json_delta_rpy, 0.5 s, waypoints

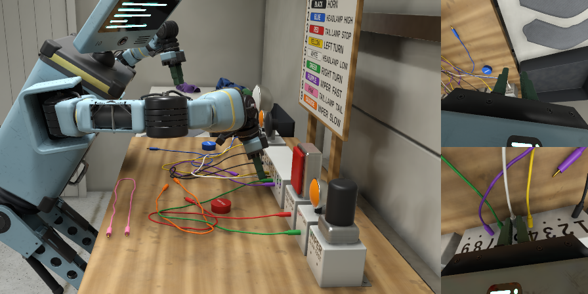R 615 -205 45, 33 0 -94, 1 100 1, 10. L 366 393 217, 23 -14 -96, 50 87 0, 26. Base. Camera 388 -1468 519, 8 95 -30, 100 -7 3

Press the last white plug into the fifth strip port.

{"right": {"position": {"x": 18.0, "y": 0.3, "z": -0.1}, "rotation": {"roll": 0.0, "pitch": -0.1, "yaw": 0.0}, "grip": 0.00}, "left": {"position": {"x": -0.1, "y": 0.1, "z": 0.3}}, "base": {"forward": -0.1, "left": 0.0, "turn_left": 0.0}}
